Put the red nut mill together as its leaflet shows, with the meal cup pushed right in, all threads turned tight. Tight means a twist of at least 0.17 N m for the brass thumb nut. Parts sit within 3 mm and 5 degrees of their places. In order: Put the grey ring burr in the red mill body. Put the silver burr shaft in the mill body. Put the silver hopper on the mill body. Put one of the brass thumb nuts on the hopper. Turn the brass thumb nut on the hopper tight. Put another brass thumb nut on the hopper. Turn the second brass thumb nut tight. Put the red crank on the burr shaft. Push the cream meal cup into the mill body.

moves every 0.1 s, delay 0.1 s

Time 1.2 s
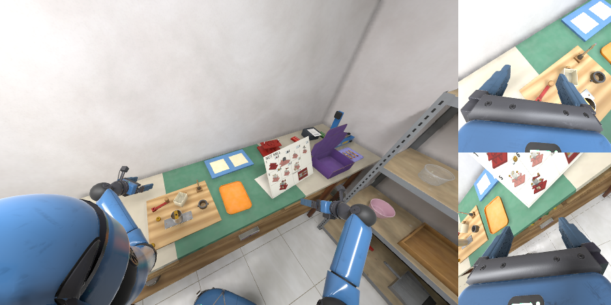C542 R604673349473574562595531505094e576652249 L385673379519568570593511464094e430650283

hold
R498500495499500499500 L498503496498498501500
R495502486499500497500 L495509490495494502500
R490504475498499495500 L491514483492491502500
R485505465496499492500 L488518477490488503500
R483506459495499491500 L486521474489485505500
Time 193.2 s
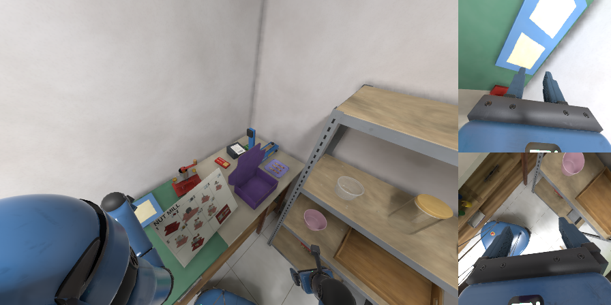C542 R577683282513591539598483508094e543647183 L378680343468588535416457531038e445656266

B452525486
B451526486
B451526487
B451526487
B452526486
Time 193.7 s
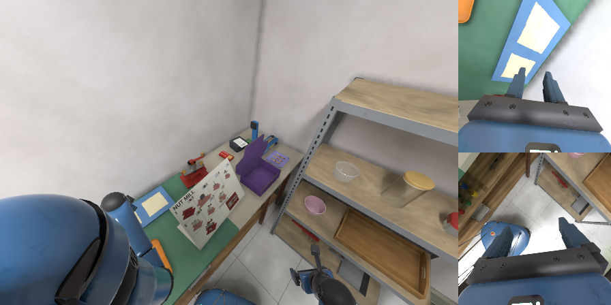C542 R577683282513591539598482508094e544647183 L378680344468588535415457531038e445656266

B454524487
B457523488
B460521489
B464519490
B468517491
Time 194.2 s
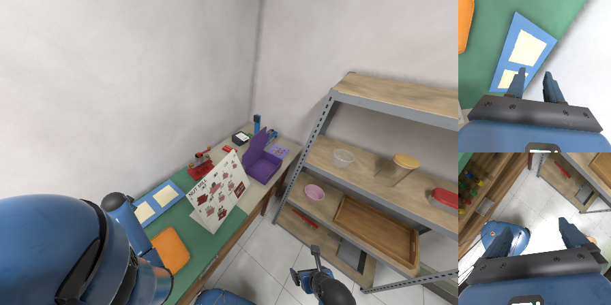C542 R577683282513591539598482508094e545647184 L378680344468588535415457531038e446656267

B473514492
B478511494
B484508496
B489506497
hold
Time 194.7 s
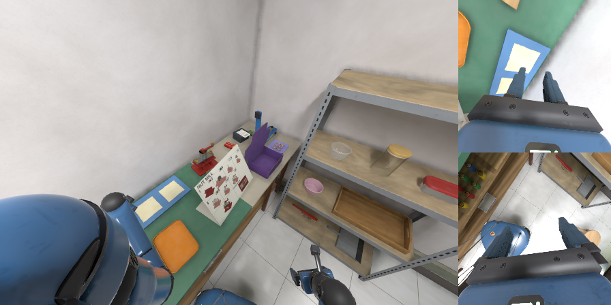C542 R577683283513591539598482508094e546647185 L378680344468588535415457531038e447656268

hold
hold
L501500501
hold
hold
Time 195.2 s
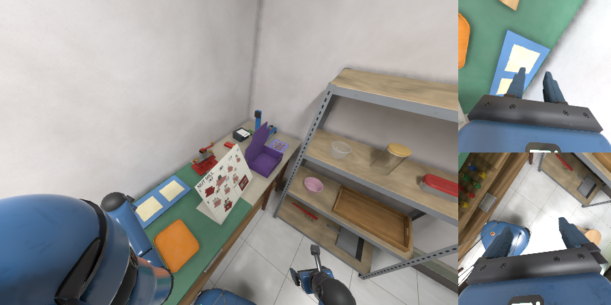C542 R577683282513591539598483508094e546647185 L378680343468588535416457531038e447656267

L496504490498497501491
L493508481496493502500
L490513472495490504500
L488516465494487505500
L487517462493485506500
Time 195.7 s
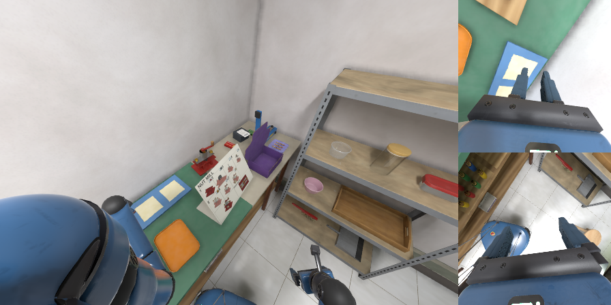C542 R577683282513591539598482508094e546647185 L375683336462588527414455526029e450656265

L486517461493485507500
L485517460493486507500
L485516460494486508500
L486516461494486509500
L486517461494486509500
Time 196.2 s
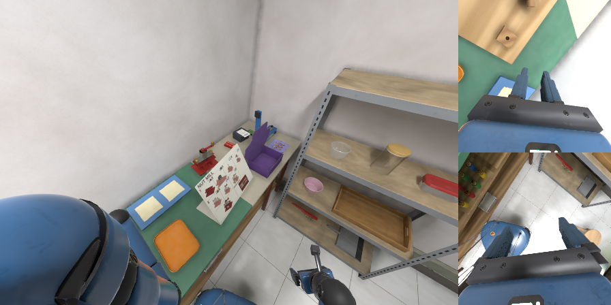C542 R577683282513591539598482508094e546647185 L367694312445584501416445506029e457657257

L486516462495486510500
L487516462496487511500
L489516465497489510500
L491517469497491508500
L495518480498494506500
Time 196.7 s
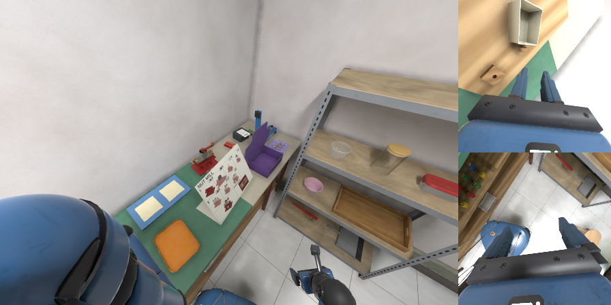C542 R577683282513591539598483508094e546647185 L360703292433572481428431493029e462657253

L500517490499497503500
L502510496
hold
L500500500
hold
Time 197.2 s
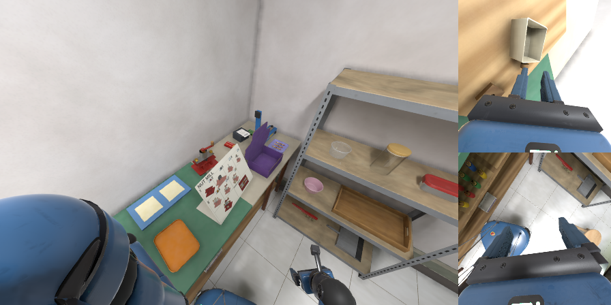C542 R577683282513591539598483508094e546647185 L359709288431569477431428491029e462657253

hold
hold
hold
L500499501
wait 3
L500508500
L500516501
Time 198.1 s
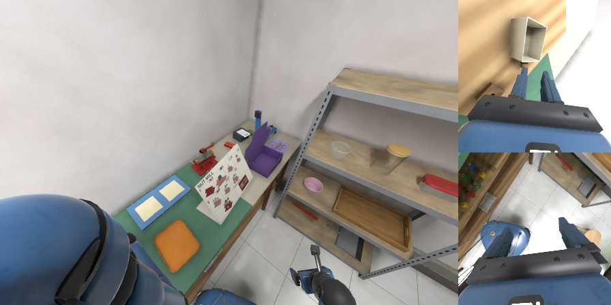C542 R577683282513591539598483508094e546647185 L359710288431569477431428491029e462657253

L500520501499500501500
L498520500
L494516499
L492511498
L495506498
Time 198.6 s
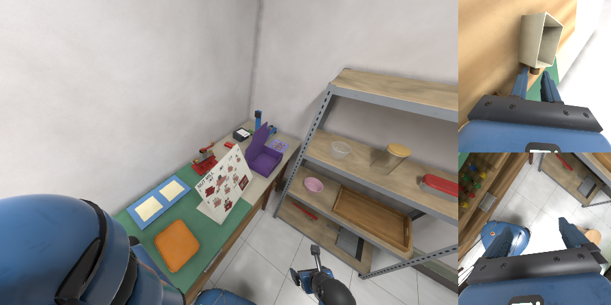C542 R577683282513591539598483508094e546647185 L357719288431568476432428491029e459657255

hold
hold
L500500500500500500471
L500500500
hold
hold
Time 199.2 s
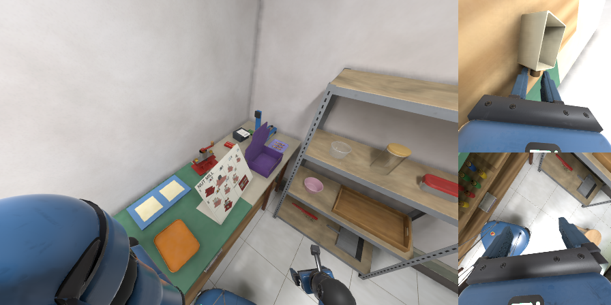C542 R577683282513591539598483508094e546647185 L357720287431568477431428491029e459657256

hold
hold
L500498500
L500492500
L500486500
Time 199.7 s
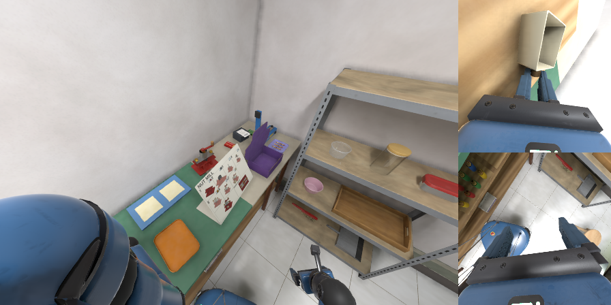C542 R577683282513591539598482508094e546647185 L357718287431568477431428491018e459657255

L500484500
L500484500
L501490500
hold
hold
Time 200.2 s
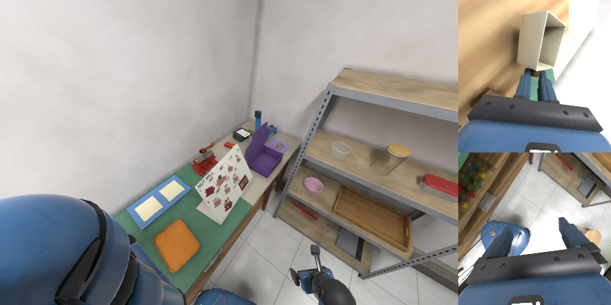C542 R577683282513591539598482508094e546647185 L357712288431568477431428491018e460657254

hold
L506499508499503497500
L513497516497507493500
L518496523496511491500
L521496528496513489500
L523496529496513489500
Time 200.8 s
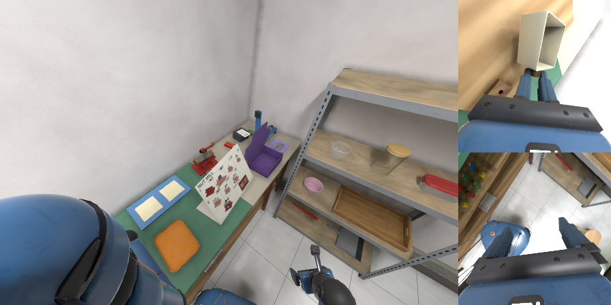C542 R577683282513591539598482508094e546647185 L363711295436574481424435503018e460657254

L523496529496514489500
L523496529496514489500
L523496530497515490500
L524497530497515490500
L524497530498515490500
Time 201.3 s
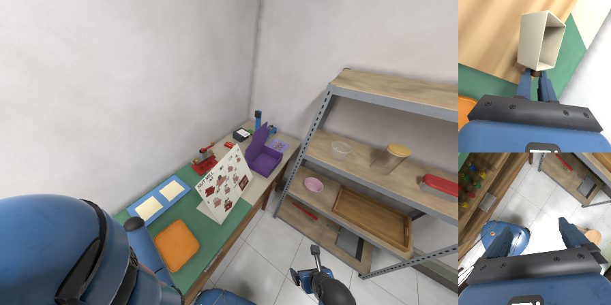C542 R577683282513591539598482508094e546647185 L376709311448585491417452529018e458657256

L523496530499516491500
L523496530499516491500
L523497530499516491500
L523497530499516492500
L523498530500516492500
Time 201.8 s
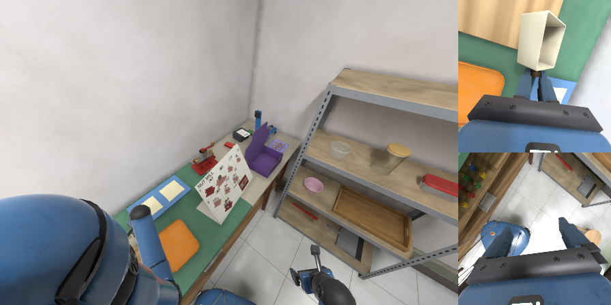C542 R577683282513591539598482508094e546647185 L389707328462592502423467555018e454657260

L523497531501517493500
L524497530501517493500
L524497530501517493500
L523497530502517494500
L523497530503517494500
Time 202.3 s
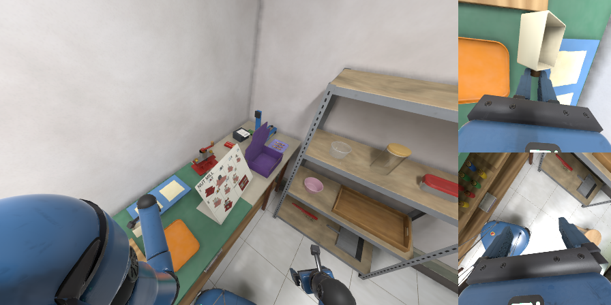C542 R577683282513591539598482508094e546647185 L402706345477596513441475577018e451656267

L523497530503517495500
L523496530504516495500
L524496529504516495500
L524496530505517496500
L523496530505517496500
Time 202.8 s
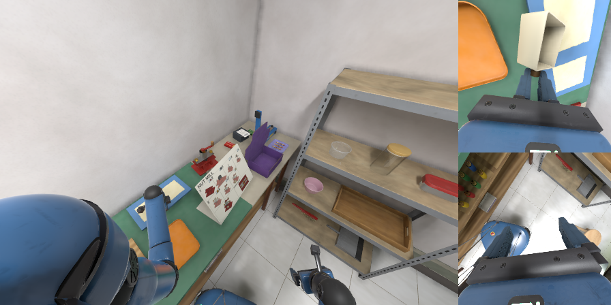C542 R577683282513591539598482508094e546647185 L415704361492597524466474590018e449655274

L523496530506517496500
L523496530507517497500
L523496529507516497500
L523495529507516498500
L524495529508516498500
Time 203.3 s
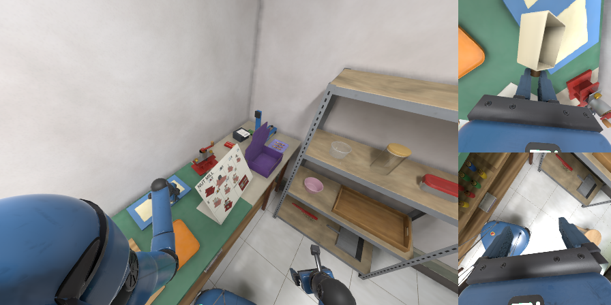C542 R577683282513591539598482508094e546647185 L428702378507593536494465593018e448653282

L524495530508516498500
L523496530508516499500
L523496529509515499500
L523496529510515499500
L524497528511515500500
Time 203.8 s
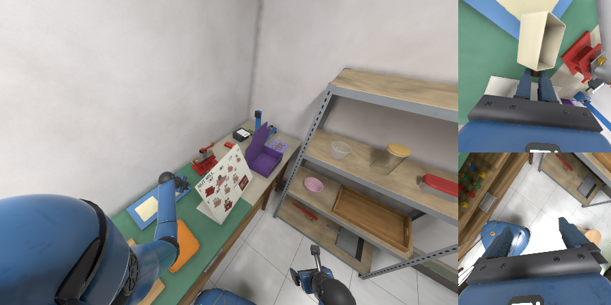C542 R577683282513591539598482508094e546647185 L441701394522586545520451585018e448650291

L524498527511515500500
L524500526511514500500
L524501526511513500500
L524503526512513501500
L524504524512513501500
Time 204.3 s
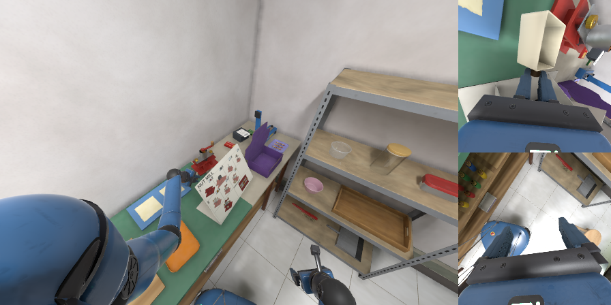C542 R577683282513591539598482508094e546647185 L453700408534577553539437567018e448647299

L521504520511511501500
L517503516509508501500
L510502509505505501500
hold
hold
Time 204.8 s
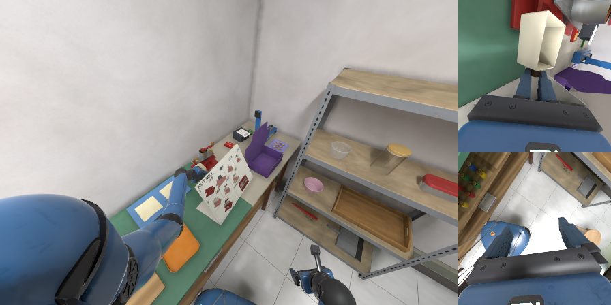C542 R577683282513591539598483508094e546647185 L463702418543568559551428546018e449642307

hold
hold
hold
hold
R500501500 L500499500
R500503500e500503500 Le500505498
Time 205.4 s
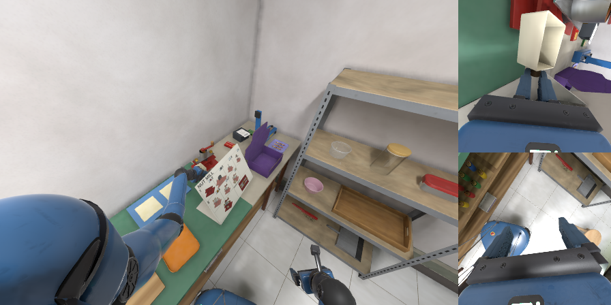C542 R577683282513591539598483508094e546647185 L463702418543568559551428547018e449642307

R500505500e500506500
R500506500e500507500 Le500509497
R500507500e500508500 L500499500501500500500e500510497
R500509499e500510500 Le500512497
R500511499e500511500 Le500513498
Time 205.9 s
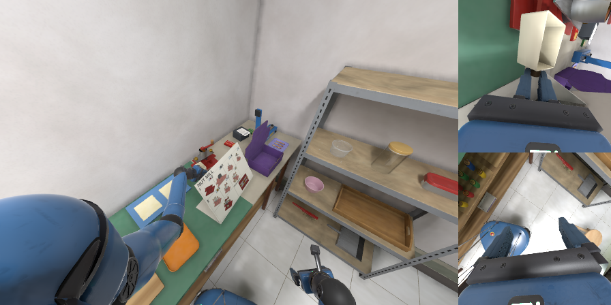C542 R577683282513591539598482508094e546647185 L463698418543568559551427546018e449643305

R500512500e500513500 L500498500e500514498
R500513500e500514500 Le500515498
R500515500e500515500 Le500516499
R500516500e500517500 Le500517499
R500517500e500518500 Le500519499
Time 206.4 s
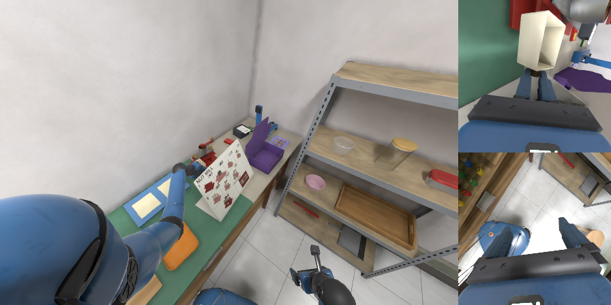C542 R577683282513591539598483508094e546647185 L463690418543568559551427546018e449644304

R500518500e500519500 Le500519500
R500519500e500519500 Le500519500
R500520500e500519500 Le500519501
R500521500e500520500 Le500519501
R500521499e500520499 Le500519502
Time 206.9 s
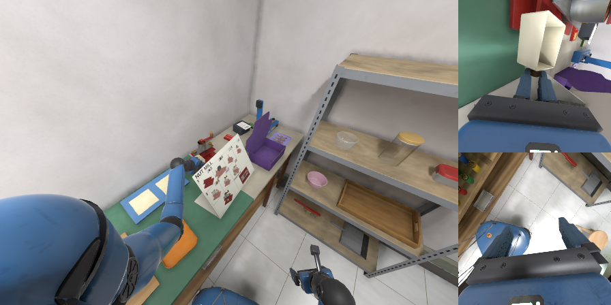C542 R577684282513591539598482508094e546647185 L463679418543568559551427546018e449644304

R500521499e499520499 Le500519503
R500522500e500520500 Le500519503
R500523500e500520500 Le500518503
R500522500e500520500 Le499518504
R500520500e500520500 Le499518504
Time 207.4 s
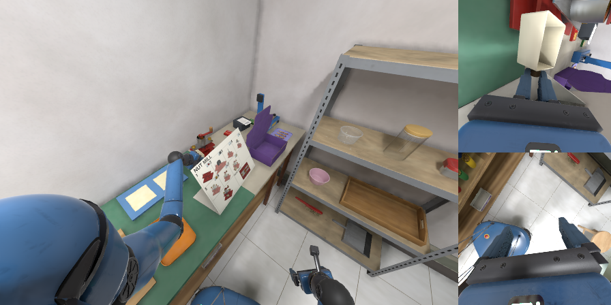C542 R577685282513591539598482508094e546647185 L463668418543568559551427546018e449643305

R500519500e500520500 Le499517505
R500519500e500520500 Le499517505
R500519499e500520500 Le499517505
R500520499e500520500 Le499517506
R500520500e500521500 Le499516506
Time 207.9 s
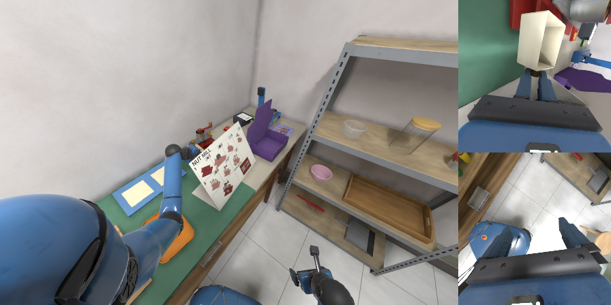C542 R577684282513591539598482508094e546647185 L463657418543568559551427546018e449642308

R500520500e500521500 Le499516506
R500520500e500521500 Le499516507
R500519500e500521500 Le499516507
R500518500e500521501 L500500500e499515507
R500517500e500521501 Le499515507
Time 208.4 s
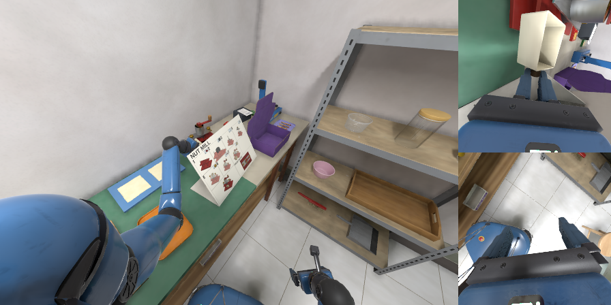C542 R577684282513591539598483508094e546647185 L463646418543568559551427546018e448639311

R500516500e500521501 Le499515508
R500514500e500518501 Le499512507
R500513500e500514500 Le499509506
R500512500e500512500 Le499508505
R500511499e500511500 Le500507504
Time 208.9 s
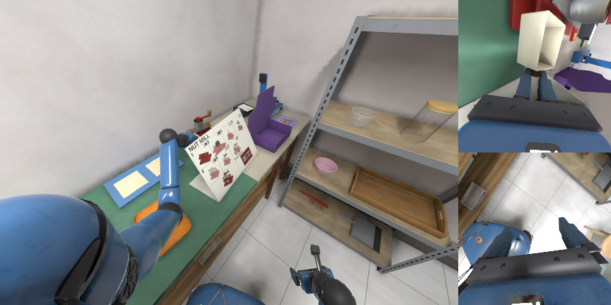C542 R577683282513591539598482508094e546647185 L463637418543568559551427546018e448636315

R500509499e500509500 Le500506504
R500508500e500507500 L500501500
R500506500e500506500
R500504500e500505500
R500503500
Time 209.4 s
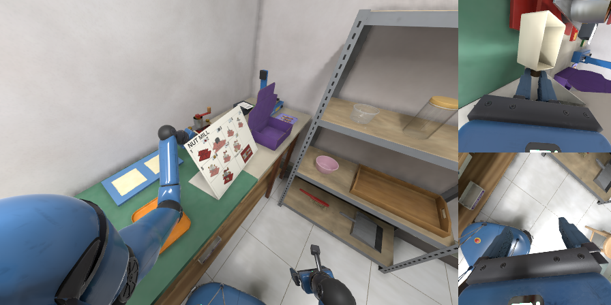C542 R577683282513591539598482508094e546647185 L463633418543568559551427546018e447635316

hold
hold
hold
L506505505
L511509510
L516513515
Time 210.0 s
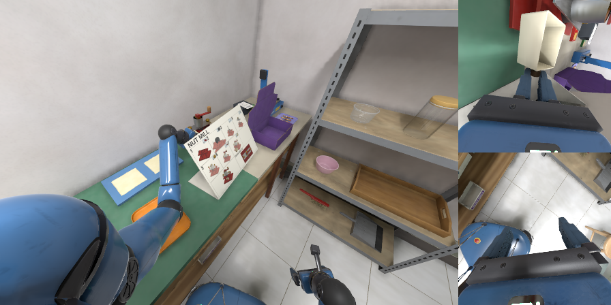C542 R577683282513591539598482508094e546647185 L465634420543568559551427546018e449635317

L518516517500500501500
L519517518
L519516518
L517515517
L515513516
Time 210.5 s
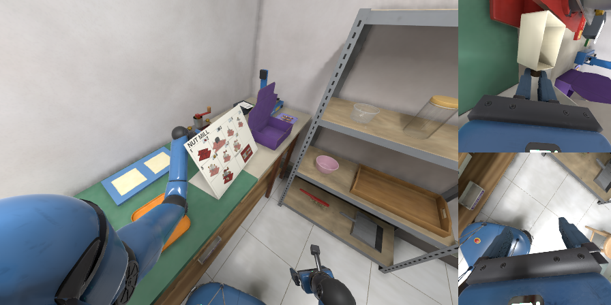C542 R577683282513591539598482508094e546647185 L475643429543569559552428546018e453631321

L511510515500500500500
L506507512
L502503506
hold
L500499500
